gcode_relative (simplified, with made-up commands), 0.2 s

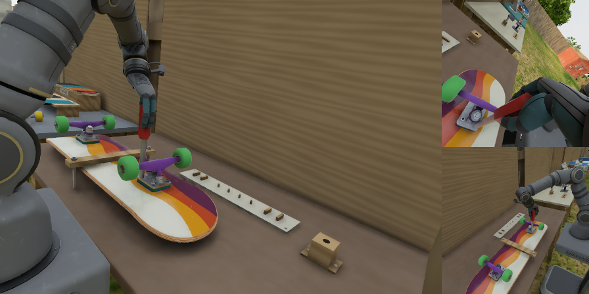R 368 153 235, 0 0 -100, -27 -96 0, 23, tips 13 21 105, 18 56 106, 3 57 105. Base. Camera 33 -398 377, 72 64 -28, 68 -72 14

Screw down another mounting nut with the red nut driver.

G91 G1 X0.0 Y0.0 Z0.0 A0.0 B0.0 C0.3 S8.8
M100 (thumb) -1.4 -6.3 0.7
M100 (index) 1.3 5.1 1.4
M100 (middle) -0.2 1.1 -0.1
